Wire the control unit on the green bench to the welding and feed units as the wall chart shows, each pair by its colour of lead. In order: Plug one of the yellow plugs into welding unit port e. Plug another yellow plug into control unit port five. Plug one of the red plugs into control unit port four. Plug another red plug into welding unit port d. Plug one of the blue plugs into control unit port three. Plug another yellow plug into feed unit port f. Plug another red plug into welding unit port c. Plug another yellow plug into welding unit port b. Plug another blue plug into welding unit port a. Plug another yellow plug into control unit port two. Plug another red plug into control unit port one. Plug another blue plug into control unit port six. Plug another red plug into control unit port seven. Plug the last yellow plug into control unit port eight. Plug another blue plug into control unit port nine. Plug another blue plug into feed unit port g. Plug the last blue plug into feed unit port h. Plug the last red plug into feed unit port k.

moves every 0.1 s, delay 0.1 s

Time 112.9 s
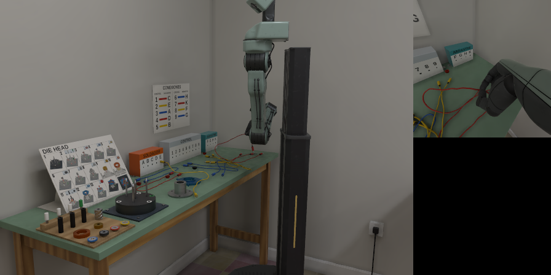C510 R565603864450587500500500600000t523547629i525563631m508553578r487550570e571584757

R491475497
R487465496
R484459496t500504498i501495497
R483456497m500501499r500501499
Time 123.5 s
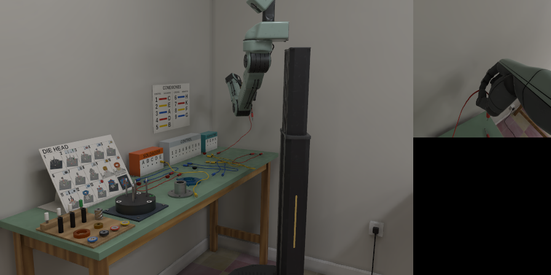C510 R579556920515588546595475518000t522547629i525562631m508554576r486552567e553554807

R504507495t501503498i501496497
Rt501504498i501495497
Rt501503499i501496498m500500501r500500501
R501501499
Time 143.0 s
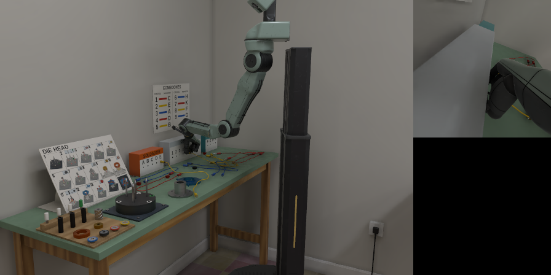C510 R469633860477596517561500579000t518543628i524567631m508554575r487552568e529576765

R501500500500500500500
R503500499
hold
R502500500
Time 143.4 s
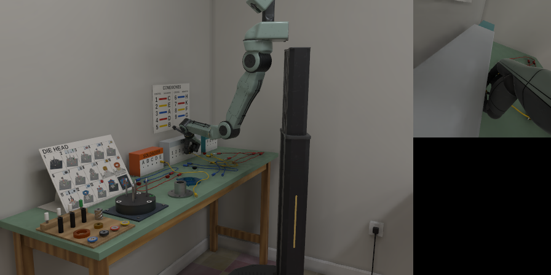C510 R469633860476596517561500580000t520543629i524567631m508554575r487552568e530577764

hold
hold
R501500501
R500500502t504520489i504481488
R499500501t501507497i501493497
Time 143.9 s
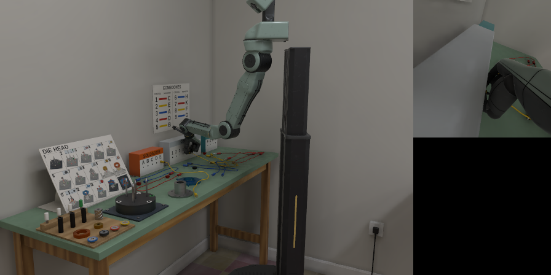C510 R470633860477596517561500580000t520542629i525567631m508554575r487552568e530576764

Rt500499500i500499500
Ri500501500
Rt501499500
Ri500501500
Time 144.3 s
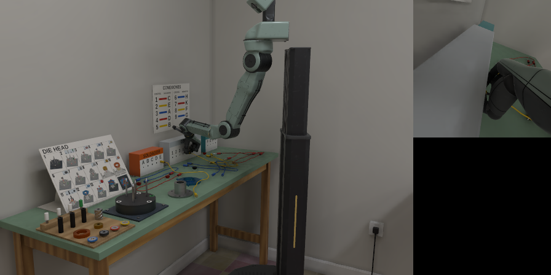C510 R470632860477596517561500579002t519540629i524568632m508554575r487552568e530576764

Rt501497500i500503500
Rt502493500i499509499m500499504r500499503
Rt502492501i498510499m500498508r500499506
Rt502497500i499505499m500498509r500499506
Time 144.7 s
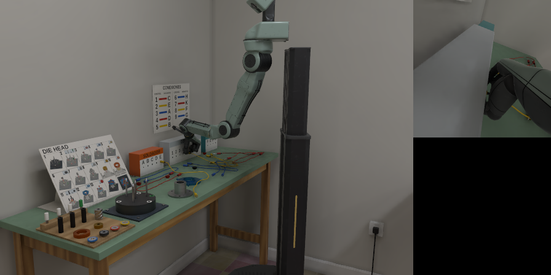C510 R469633860477596517561500579011t521534629i523576631m508553579r487551571e530576764

R502498499t501501500m500499508r500499506
R507489496t500503500i500498500m500500506r500498505
R513479493t500502500r500498505
R517476490i500499500m500501502
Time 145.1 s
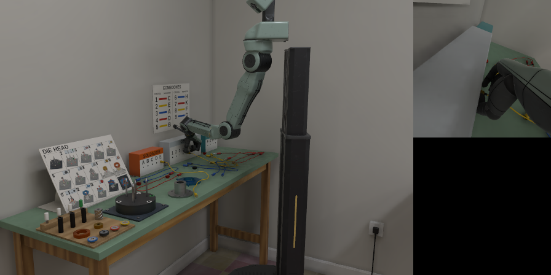C510 R472628859477596517561500579009t522536629i523576631m508552588r487549578e532578762

R518479489
R511488493m500500501
hold
hold
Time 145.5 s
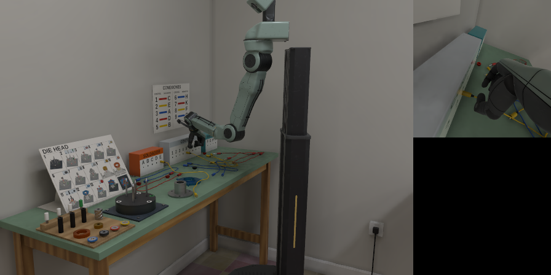C510 R477622855477596518561500579009t522536629i523576631m508552589r487548579e536580759

hold
hold
hold
R510500509500499500500t500499500i500501500
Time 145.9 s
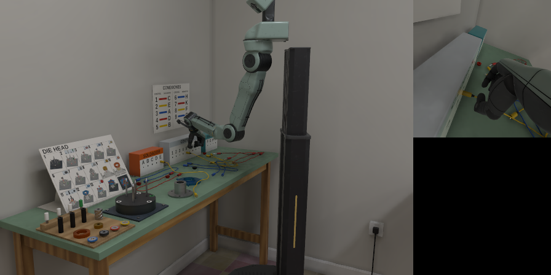C510 R477622856477596517561500579009t522536629i523576631m508552589r487548579e536580759

R521500520500497500500
R530501528500492501500
R536501533501488501500
R536500533501485501500
